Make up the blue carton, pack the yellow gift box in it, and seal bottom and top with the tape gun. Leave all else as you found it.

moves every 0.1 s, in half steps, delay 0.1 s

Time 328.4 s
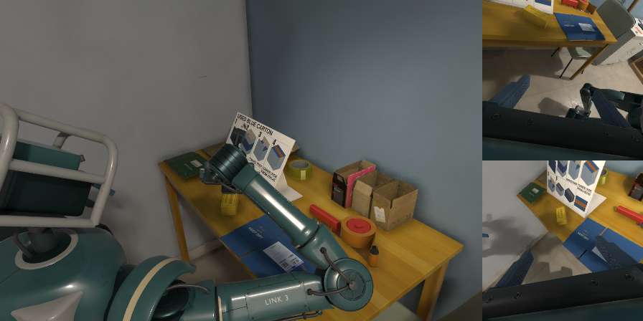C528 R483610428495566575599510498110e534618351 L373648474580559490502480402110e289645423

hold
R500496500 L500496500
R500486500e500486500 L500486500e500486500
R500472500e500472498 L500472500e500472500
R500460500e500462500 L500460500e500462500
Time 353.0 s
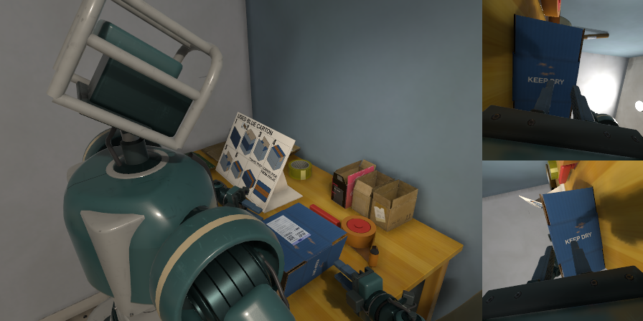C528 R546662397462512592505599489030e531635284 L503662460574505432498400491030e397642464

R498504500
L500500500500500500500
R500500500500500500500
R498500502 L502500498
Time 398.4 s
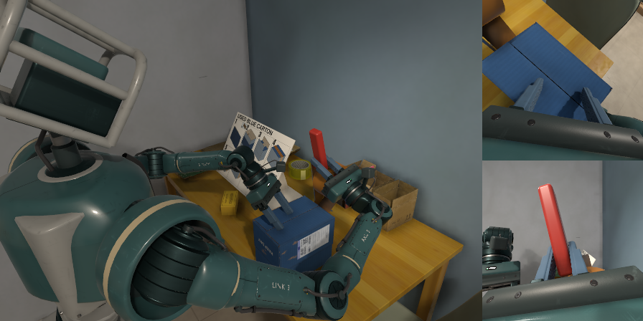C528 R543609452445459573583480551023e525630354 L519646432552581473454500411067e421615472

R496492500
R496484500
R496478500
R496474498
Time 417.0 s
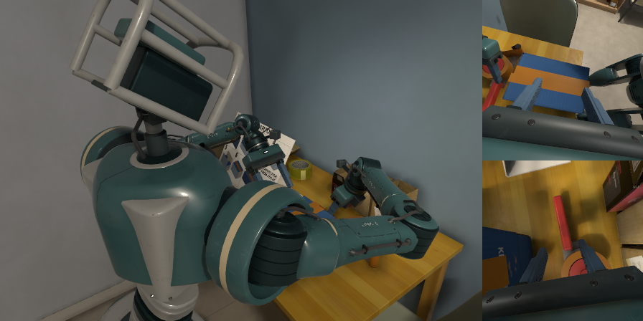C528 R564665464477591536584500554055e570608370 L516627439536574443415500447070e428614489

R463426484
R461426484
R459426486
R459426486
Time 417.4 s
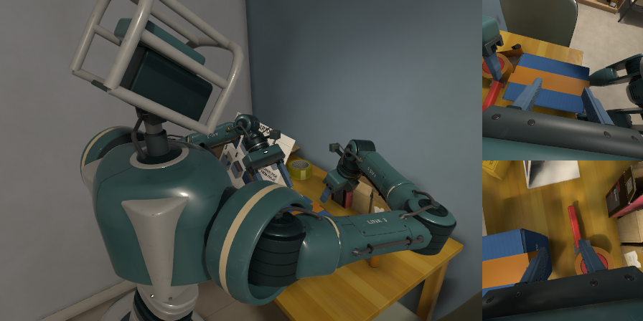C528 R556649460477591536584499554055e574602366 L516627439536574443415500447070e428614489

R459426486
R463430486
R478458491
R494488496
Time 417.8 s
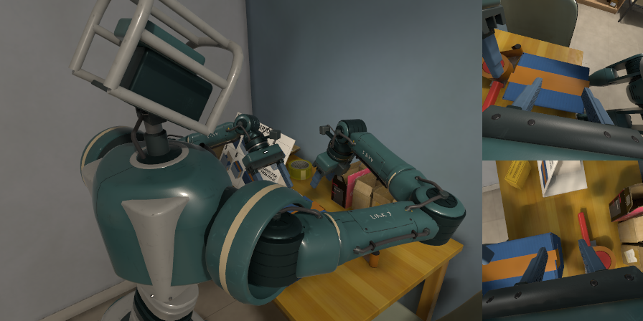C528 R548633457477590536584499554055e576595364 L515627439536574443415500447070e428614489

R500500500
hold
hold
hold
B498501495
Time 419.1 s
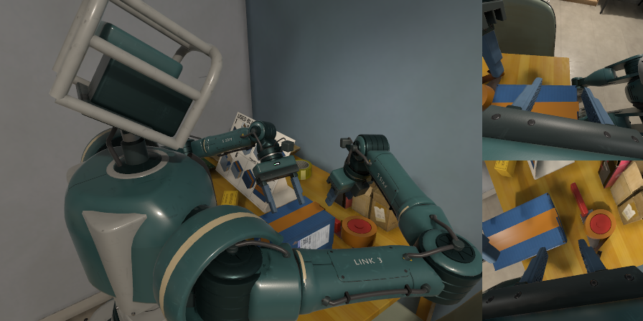C528 R555633429485591540593500536055e563594333 L519627419523574437406500465070e445614486

hold
hold
hold
hold
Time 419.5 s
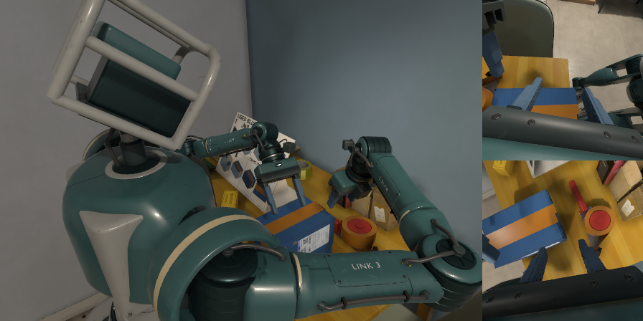C528 R555633428485591540594500535055e562594332 L520627418523574437406500466070e445614486

hold
R492500490497516516500 L493508516489486517503
R485498481493532534500 L487514533475470533496
R483498479494538540500 L486516539472464537500
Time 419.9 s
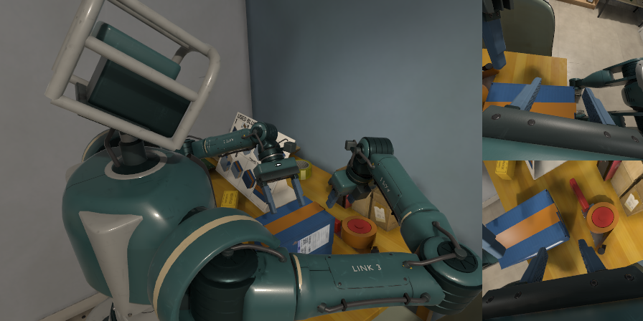C528 R554633427481590540596509527055e563595331 L519628420521572434409490459072e444614486

R483498479494538540500 L486516537472466537497
R483500479492536540500 L488516537472466537500
R485500479492536540500 L488516539474466537500
R483502481494538540500 L488516539474466537500
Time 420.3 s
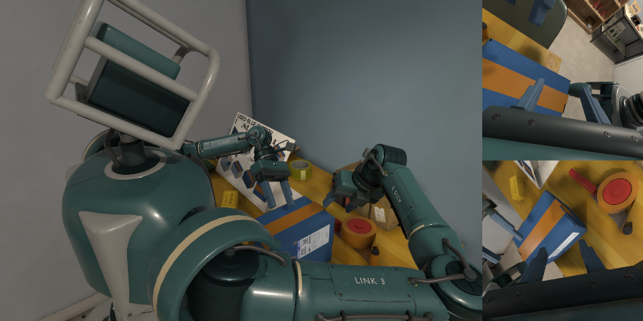C528 R550633421464583543590542494055e562599324 L515632430521562424434452442064e433617488

R485504481494538540500 L488516537472466537496
R485508481492536540500 L488516539472466537500
R485510481494536538503 L488516541474466537500
R485514481494536538500 L488516539474466539500
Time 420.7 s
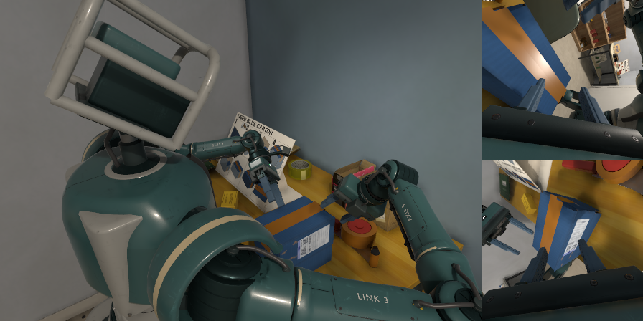C528 R546634417454573551568566467058e561603315 L513635438526552418468425442060e424618488

R485516479494536540495 L490516538472466537497
R487520481494538540500 L490516540472466537507
R487522481492538540500 L490516540474464537500
R487522481492536540500 L490516538474464537500
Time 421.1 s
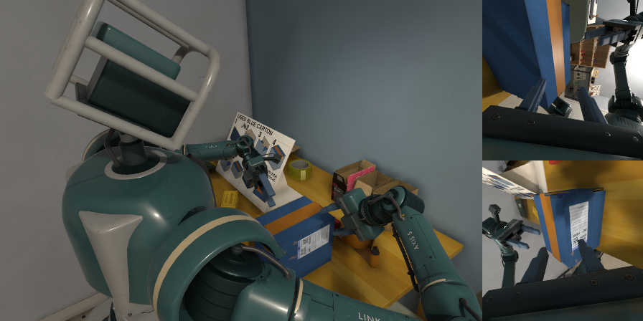C528 R543638413450561561533579448053e558607305 L510638447535543417506410457057e416617488

R489524480494536538500 L490518540472466537496
R489524480494536538500 L490518542472466537500
R489524480494538540503 L490516542474466537496
R489526482494538540500 L490518540474466537500
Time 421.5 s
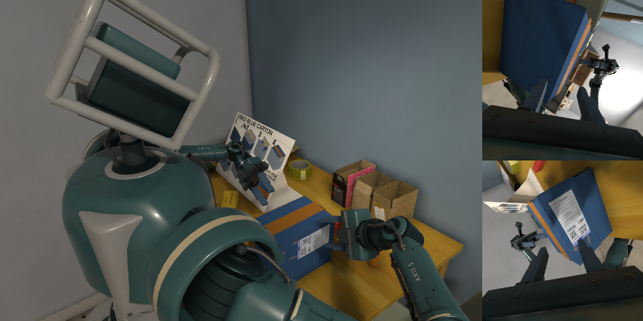C528 R541643408453550573492580440056e553610295 L508642456546537419541411483052e409615488

R489528484494536538495 L492522536472466537500
R490534492494536538500 L495530528472466537500
R488542503494534536500 L501538516474466535500
R487550515493530534505 L508548500475468533500
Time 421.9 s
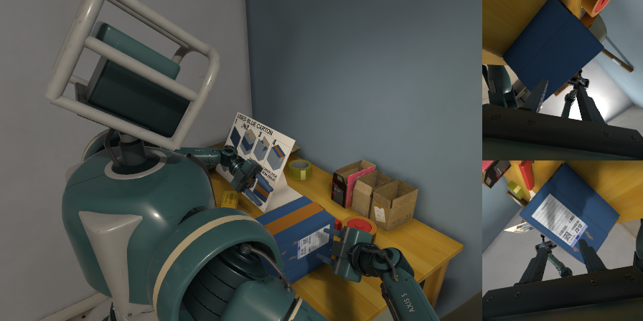C528 R538650406460542582458570443056e550612289 L507647462555534424563423511052e405614488

R487556525493530532500 L515558485477470531503
R487562531493530530500 L519566475477472531500
R487560531495528526500 L519564471479474529495
R491538518497516516500 L511540481489484519500
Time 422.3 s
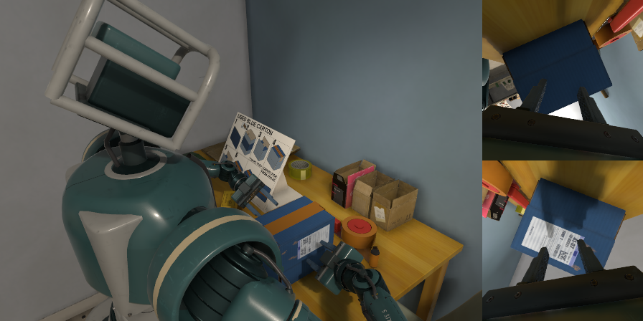C528 R535664413471537588428552455051e547620293 L511662458564536432574447542052e405618486

L504512494496494506500
hold
R500500500500500500500
R500500500 L500500500
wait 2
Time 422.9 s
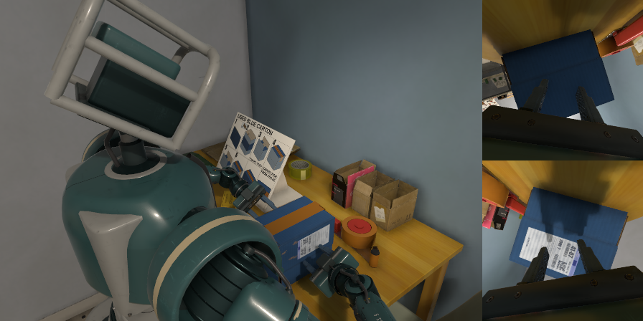C528 R534665413472537589425550456051e547621293 L512663457564537433575450544050e405619486

hold
hold
R502498502
hold
R500500500
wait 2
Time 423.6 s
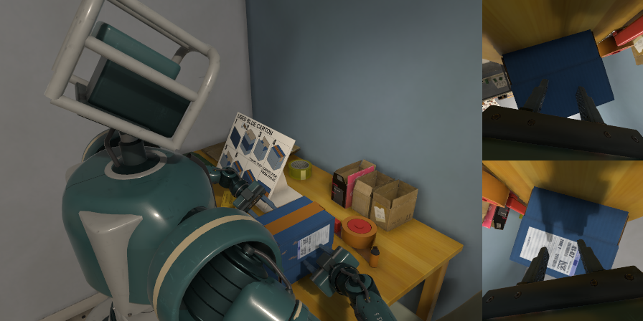C528 R535665414472537589425550456051e547621294 L512663457564537433575450544050e405619486

R493500514 L509500486
R487500527 L517500473
R489500525500498500500 L517500475500498500500
R491500518 L511500481
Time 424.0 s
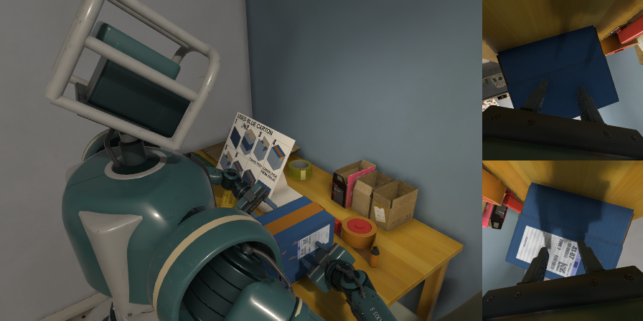C528 R533665417472537589426550456051e549621296 L514663453565537433574450544050e407620486

R491500514 L507500484
R493500512 L507500488
L506500492
hold
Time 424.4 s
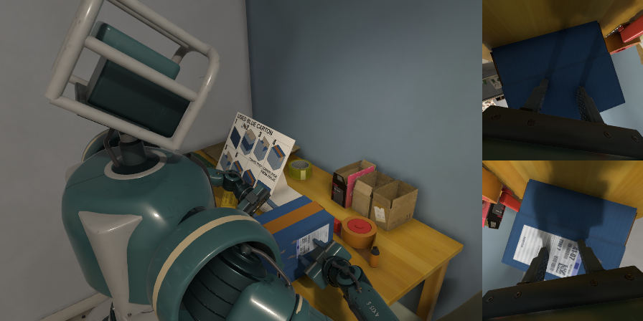C528 R532665419471537588426550455051e550621300 L515663451565537434574450545050e408620486

hold
R494498508 L506498490
R494494508 L506496490
R492488508 L506490490
R492484508502500500500 L504484490500500498500
R492484508508500492500 L505482488504502490500
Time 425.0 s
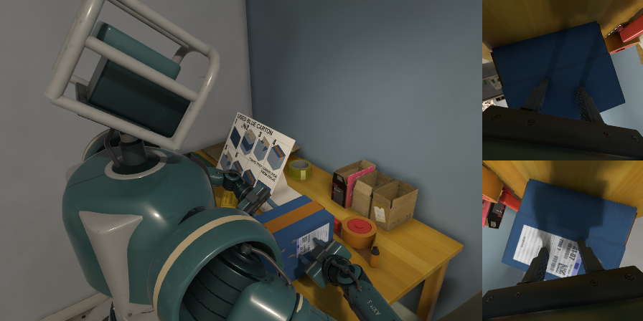C528 R532664420472537588426550455051e551619300 L515662451565538434574450545050e408619486

R494484506511500483500 L505484488507502482500
R494480506515500479500 L505480488509502478500
R492474508517498477500 L504474490513502473500
R494472508519498475500 L504472490513502471500
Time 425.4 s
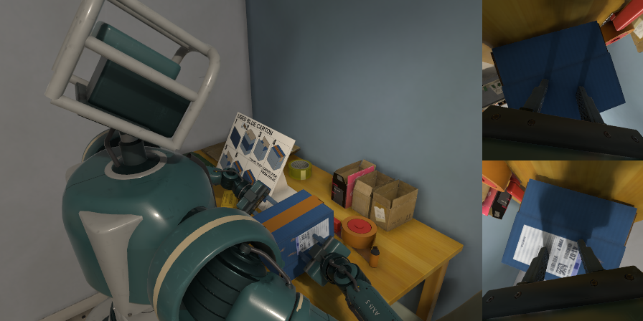C528 R532660419476533591433563460051e551619298 L516658451569533436567437540050e405620485

R494474506521496473500 L505474488513504469500
R494476506523494471500 L505476488515504467500
R492476506525494471500 L505478488514506465500
R492480508527492469500 L505480488516508463500
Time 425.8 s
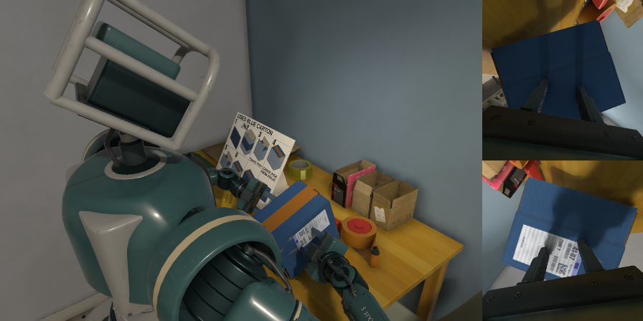C528 R532655420479525594447578467051e546624294 L516653451574525438553422532050e402622484

R494484508527492467500 L503484488516510461500
R496488506528490465500 L505490486518512459500
R496490506528488465500 L505494486520514459500
R496496508528486463500 L505498486520518459500
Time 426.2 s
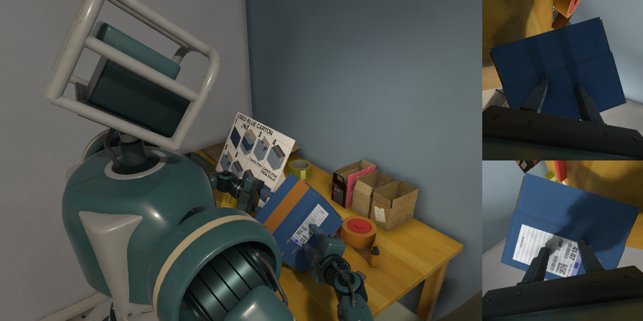C528 R532652420478512597471594481051e533638293 L516650451576512436530406518050e401629479

R494500508528484461500 L505504488522518459500
R494502508528482461500 L505506488524520459500
R494502508526480459500 L505506486528520459500
R494502508526480455500 L505508486530522459500
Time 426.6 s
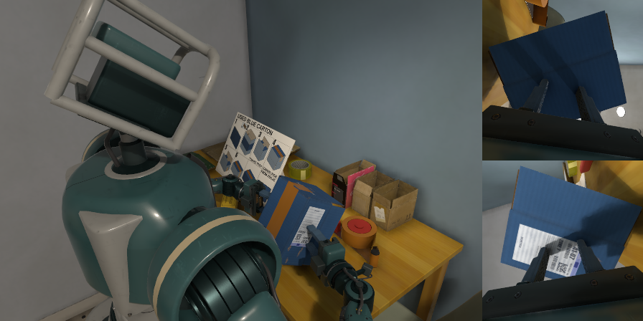C528 R532653420466500594505600502051e522649300 L517650450568499427496400498050e408638473

R494502510524480455500 L507508488532522459500
R492502510522478453500 L507508488534522460500
R492500508520478451500 L507510486536522462500
R494500508518480451500 L505510488538520462500
